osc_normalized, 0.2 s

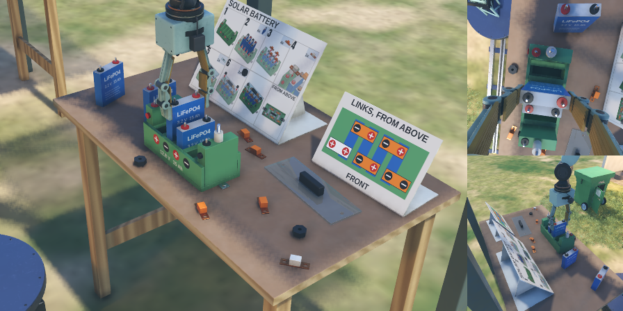R 520 -478 957, 0 0 -100, 100 0 0, 99. Base. Camera -320 -1713 1787, 53 65 -55, 79 -61 3

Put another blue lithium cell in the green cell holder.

[0.004, -0.002, -0.115, 0.000, 0.000, 0.000, -0.02, 0.000, 0.000, 0.000]
